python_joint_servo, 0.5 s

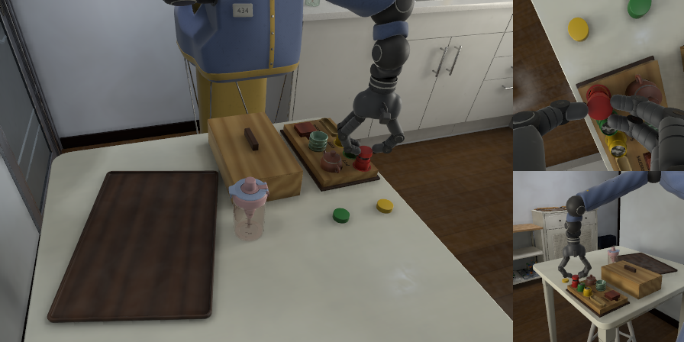R joints 116 8 -117 97 -63 23 -66, 744 94 79, 0 1 -100, -44 -90 -1, 29, tips 0 -26 158, 15 26 160, -15 24 160. Torso joints 503. Camera 1389 -462 636, -73 29 -62, 34 94 3
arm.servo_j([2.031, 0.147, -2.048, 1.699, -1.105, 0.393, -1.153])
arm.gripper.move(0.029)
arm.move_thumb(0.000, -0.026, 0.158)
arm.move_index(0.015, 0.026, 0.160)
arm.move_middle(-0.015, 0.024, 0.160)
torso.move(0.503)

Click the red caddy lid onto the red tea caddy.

arm.servo_j([2.017, 0.141, -2.061, 1.700, -1.089, 0.378, -1.147])
arm.gripper.move(0.014)
arm.move_thumb(0.000, -0.017, 0.154)
arm.move_index(0.015, 0.017, 0.157)
arm.move_middle(-0.015, 0.017, 0.156)
